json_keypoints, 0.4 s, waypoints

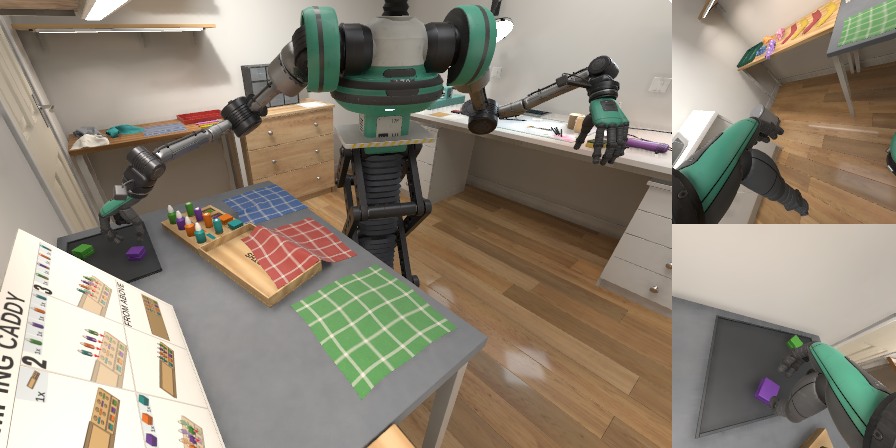R 180 -742 68, -2 0 -100, -11 -99 0, 37, tips 15 21 125, 23 73 125, 6 73 125, -10 40 66, -21 39 60. L 240 503 221, 0 0 -100, -94 34 0, 96, tips 15 12 123, 21 -106 124, 4 -106 125, -13 -107 122, -28 -104 102. Base. Camera 940 -320 512, -84 14 -52, 18 98 -2
{"right": {"points": [181.6, -742.4, 188.2, 183.0, -714.1, 68.2, 176.5, -770.6, 68.2], "thumb": [15.0, 21.2, 124.6], "index": [23.3, 72.9, 125.2], "middle": [6.2, 73.1, 125.0], "ring": [-9.7, 40.3, 66.0], "little": [-21.4, 39.4, 59.6]}, "left": {"points": [240.2, 502.6, 341.4, 185.2, 522.0, 221.6, 294.5, 483.0, 221.3], "thumb": [15.0, 12.0, 123.1], "index": [21.1, -105.7, 124.2], "middle": [4.0, -106.2, 125.3], "ring": [-12.5, -106.9, 121.5], "little": [-28.1, -104.4, 102.2]}, "base": [0.0, 0.0, 0.000]}

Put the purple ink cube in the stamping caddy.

{"right": {"points": [182.7, -739.6, 149.2, 184.9, -705.1, 29.1, 176.9, -774.2, 29.3], "thumb": [15.0, 14.2, 124.6], "index": [23.4, 78.9, 125.2], "middle": [6.2, 79.1, 125.0], "ring": [-9.7, 40.3, 66.1], "little": [-21.3, 39.6, 59.7]}, "left": {"points": [240.3, 502.7, 341.3, 185.4, 522.1, 221.5, 294.6, 483.1, 221.2]}}
